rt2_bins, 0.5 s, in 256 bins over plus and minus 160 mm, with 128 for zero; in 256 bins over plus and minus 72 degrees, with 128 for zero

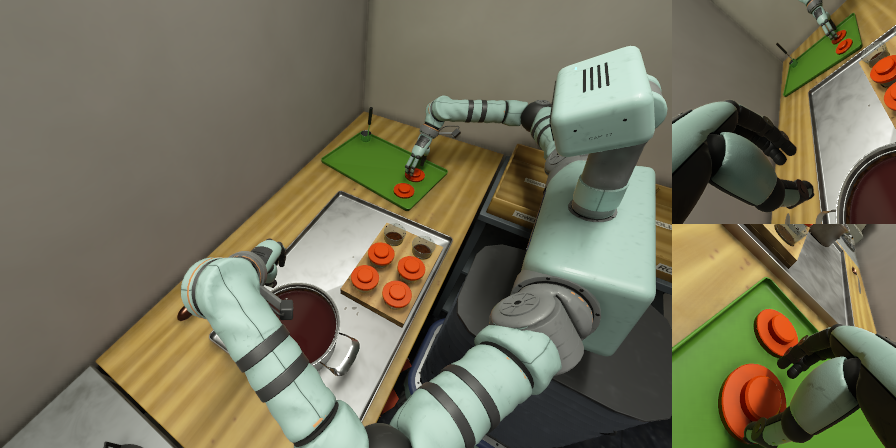R 495 -331 40, 0 0 -100, 21 98 0, 56, tips 12 5 105, 18 73 106, 3 73 105. L 520 357 264, 10 -14 -98, -37 91 -17, 27, tips 12 -19 105, 17 -58 105, 4 -59 105. Base. Camera 246 563 772, 36 -54 -76, -84 -54 -2

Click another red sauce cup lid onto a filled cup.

0 128 128 116 128 128 129 152 128 136 128 128 119 128 128 120 128 128 128 128 128 128 128 172 128 128 128 128 128 128 128 128 128 128 128 128
